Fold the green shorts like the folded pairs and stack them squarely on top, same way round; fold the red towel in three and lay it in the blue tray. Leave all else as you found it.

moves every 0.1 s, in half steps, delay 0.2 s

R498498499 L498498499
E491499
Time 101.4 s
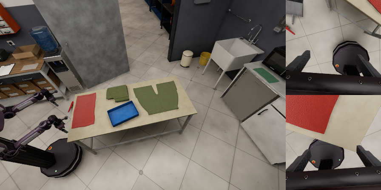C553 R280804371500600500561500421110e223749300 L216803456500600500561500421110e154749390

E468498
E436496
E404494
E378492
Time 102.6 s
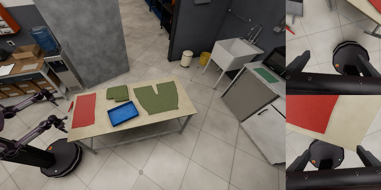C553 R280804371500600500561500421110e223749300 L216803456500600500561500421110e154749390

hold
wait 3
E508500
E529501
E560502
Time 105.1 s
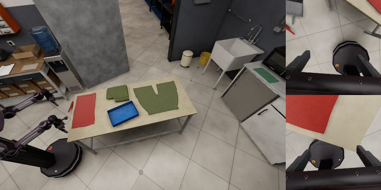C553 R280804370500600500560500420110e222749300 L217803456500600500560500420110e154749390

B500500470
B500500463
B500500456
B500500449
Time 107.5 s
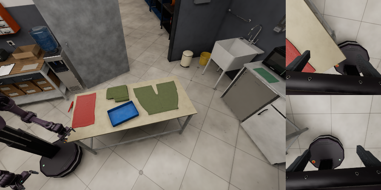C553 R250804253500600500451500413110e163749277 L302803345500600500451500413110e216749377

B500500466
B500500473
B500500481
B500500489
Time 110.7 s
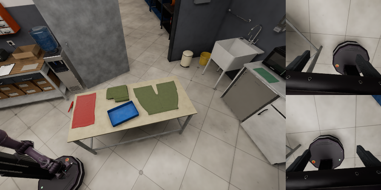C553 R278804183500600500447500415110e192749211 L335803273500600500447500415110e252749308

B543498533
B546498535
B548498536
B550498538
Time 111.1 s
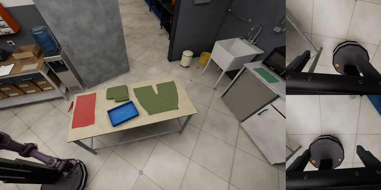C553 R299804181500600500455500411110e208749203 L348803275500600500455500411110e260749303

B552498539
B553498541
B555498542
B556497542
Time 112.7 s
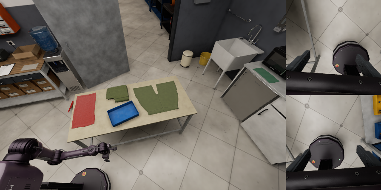C553 R420804202500600500505500400110e333749176 L416803308500600500505500400110e327749289

B536498528
B533498525
B530498522
B526499519
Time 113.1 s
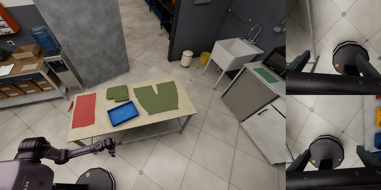C553 R439804212500600500514500401110e354749179 L426803317500600500514500401110e339749290

B521499517
B517499514
B514499510
B510499507
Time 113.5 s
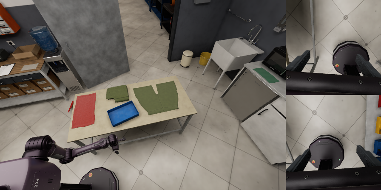C553 R450805219500600500519500402110e367749181 L431803323500600500519500402110e345749292

B505499504
B502500501
B503500500
B508500500
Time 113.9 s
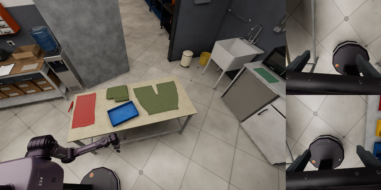C553 R453805220500600500520500402110e370749182 L433803325500600500520500402110e347749292

B513500500
B518500500
B523500500
B527500500
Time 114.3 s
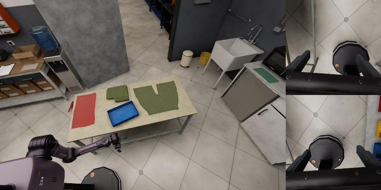C553 R456804221500600500520500402110e374749182 L436803325500600500520500402110e351749293

B530500500
B534500500
B538500500
B541500500
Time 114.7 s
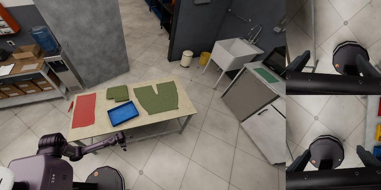C553 R471804224500600500520500402110e389749186 L451803328500600500520500402110e366749296

B544500500
B547500500
B549500499
B551500499
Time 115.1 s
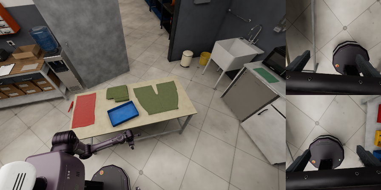C553 R490804228500600500520500402110e408749190 L470803332500600500520500402110e385749300

B553500500
B554500500
B555500500
B556500500
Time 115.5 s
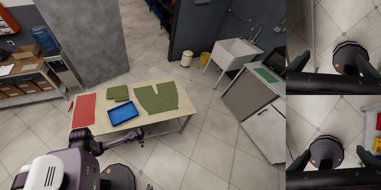C553 R510804232500600500520500402110e425749193 L490803336500600500520500402110e402749304

B556500500
B555500500
B555500500
B554500500
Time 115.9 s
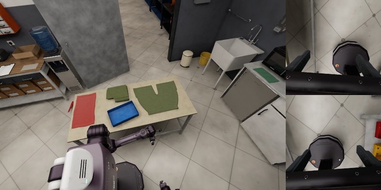C553 R538805238500600500520500402110e456749199 L518803342500600500520500402110e433749310

B553500500
B551500500
B549500500
B547500500
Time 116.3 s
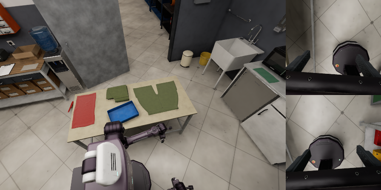C553 R561804242500600500520500402110e479749204 L541803347500600500520500402110e456749315

B544500500
B540500500
B537500500
B534500500
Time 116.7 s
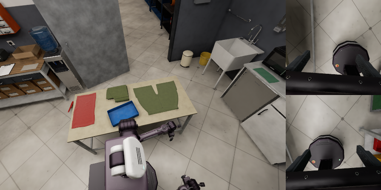C553 R581805246500600500520500402110e498749208 L561803351500600500520500402110e475749318

B530500500
B526500500
B522500500
B517500499
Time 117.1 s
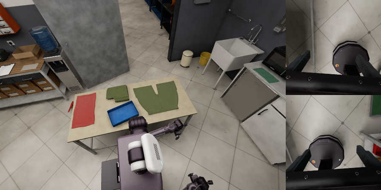C553 R594805249500600500520500402110e512749211 L574803354500600500520500402110e489749321

B513500499
B508500500
B504500501
hold
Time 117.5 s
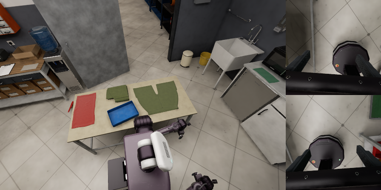C553 R600804250500600500520500402110e517749212 L580803355500600500520500402110e494749322

hold
hold
hold
hold
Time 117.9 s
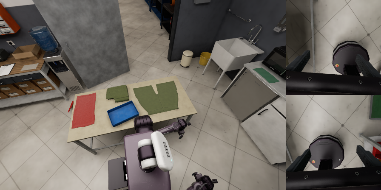C553 R600804250500600500520500402110e518749212 L580803355500600500520500402110e495749322

B501500500
B504500500
B509500500
B513500500
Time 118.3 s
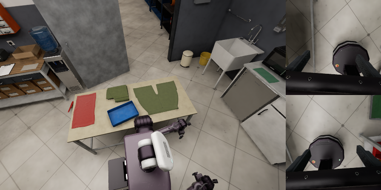C553 R600804250500600500520500402110e518749212 L580803355500600500520500402110e495749323

B516500500
B519500500
B523500500
B526500500
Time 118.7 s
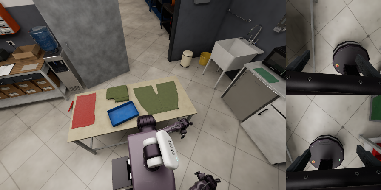C553 R608804252500600500520500402110e526749214 L588803356500600500520500402110e503749324

B529500500
B532500499
B535500499
B538500500
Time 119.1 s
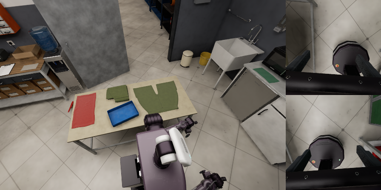C553 R618804254500600500520500402110e535749215 L598803358500600500520500402110e512749326

B541500500
B544500500
B546500500
B548500500
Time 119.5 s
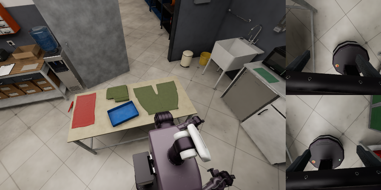C553 R638804258500600500520500402110e556749220 L618803362500600500520500402110e533749330

B550500499
B552500499
B553500500
B554500500
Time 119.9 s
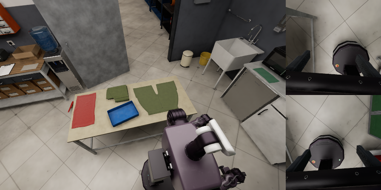C553 R660804262500600500520500402110e578749224 L640803367500600500520500402110e555749335

B555500500
B556500499
B557500499
B557500500
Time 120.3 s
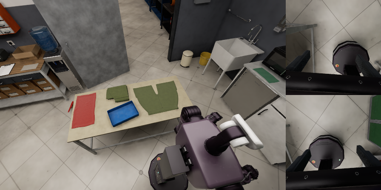C553 R681804267500600500520500402110e596749228 L661803371500600500520500402110e573749338

B557500500
B557500500
B557500500
B556500499
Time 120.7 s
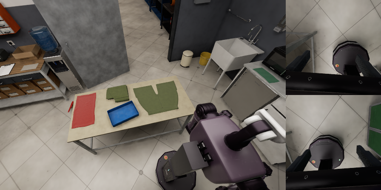C553 R709804272500600500520500402110e627749234 L690803376500600500520500402110e605749345

B555500499
B554500500
B553500500
B552500499
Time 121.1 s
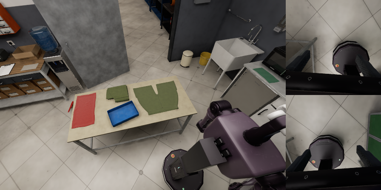C553 R734804277500600500519500402110e651749239 L714803381500600500519500402110e629749349

B550500499
B547500500
B545500500
B543500500
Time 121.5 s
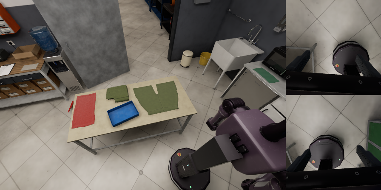C553 R756805281500600500519500402110e673749243 L736803385500600500519500402110e651749354

B541500500
B538500500
B535500500
B532500500
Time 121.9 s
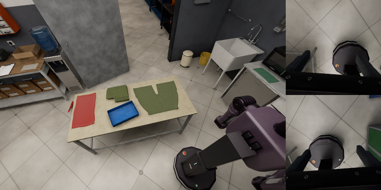C553 R771804284500600500519500402110e687749246 L752803389500600500519500402110e665749356

B528500499
B525500499
B522500500
B518500500
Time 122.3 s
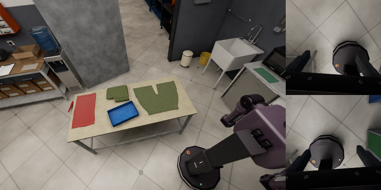C553 R786804287500600500519500402110e704749249 L767803391500600500519500402110e682749360

B515500500
B512500500
B508500500
hold
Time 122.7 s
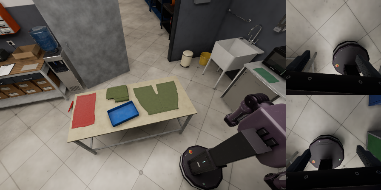C553 R793804288500600500519500402110e710749250 L774803393500600500519500402110e689749361

B502500501
B503500504
B507500508
B511500512
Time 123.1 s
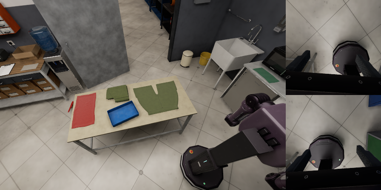C553 R794804289500600500520500402110e712749251 L775803393500600500520500402110e690749361

B515500516
B518500520
B521500524
B525501528
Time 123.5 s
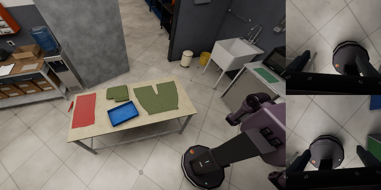C553 R802805296500600500524500403110e721749254 L777803399500600500524500403110e694749363

B528501532
B531501536
B534501539
B537502542
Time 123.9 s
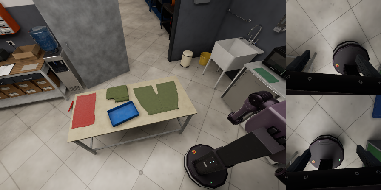C553 R813804310500600500534500406110e738749260 L779803410500600500534500406110e699749367

B540502545
B542502548
B544502550
B547502553
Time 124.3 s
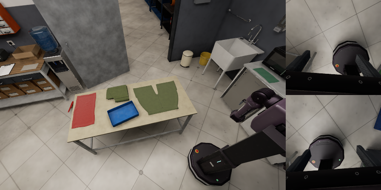C553 R828804332500600500547500411110e760749273 L780803427500600500547500411110e707749373

B549502556
B550503558
B552503559
B554503560
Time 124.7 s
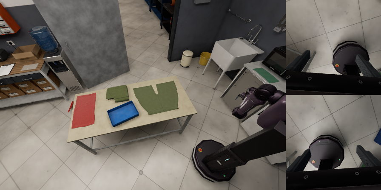C553 R842805362500600500561500421110e785749292 L778803447500600500561500421110e716749381

B555503562
B556503564
B556503564
B556504564
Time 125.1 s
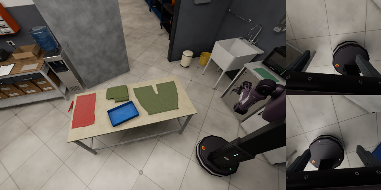C553 R851805399500600500575500434110e809749319 L772803470500600500575500434110e724749393

B557504564
B557503565
B556503565
B556504564
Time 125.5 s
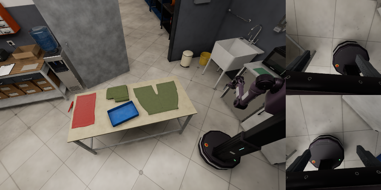C553 R852804438500600500587500450110e827749351 L761803491500600500587500450110e729749406

B555503562
B554503561
B553503561
B552503559
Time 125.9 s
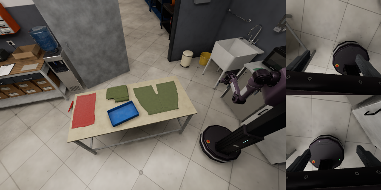C553 R848805471500600500594500466110e837749376 L748803508500600500594500466110e731749417

B551503557
B549502555
B546502553
B543502550
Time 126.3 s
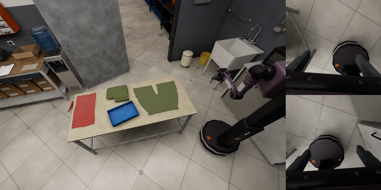C553 R835805508500600500599500486110e843749418 L730803524500600500599500486110e732749433

B541502547
B539502544
B536501541
B533501538
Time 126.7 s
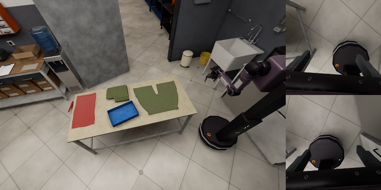C553 R821804533500600500600500501110e843749445 L714803533500600500600500501110e730749444

B531501534
B528501530
B524501527
B520500524
